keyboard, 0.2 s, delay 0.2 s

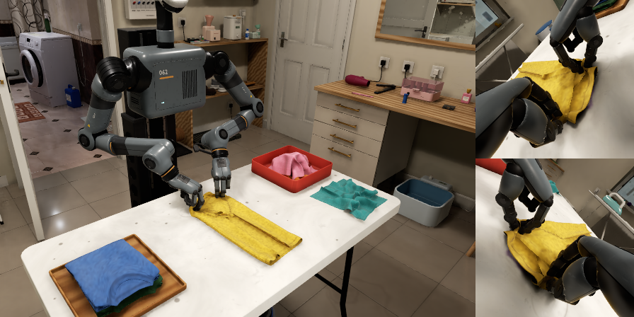R -134 716 1089, 10 99 -2, 97 -11 -23, 0, tips 18 42 121, 24 58 124, 6 56 123, -14 42 56. L -48 717 1186, 2 100 -8, -23 8 97, 0, tips 18 -42 121, 25 -58 124, 6 -56 123, -14 -43 56. Base. Camera 735, 2 43 90, 100 -4 0

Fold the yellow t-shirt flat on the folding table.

R> d5 r16 s6 j1 L> d6 r16 s5
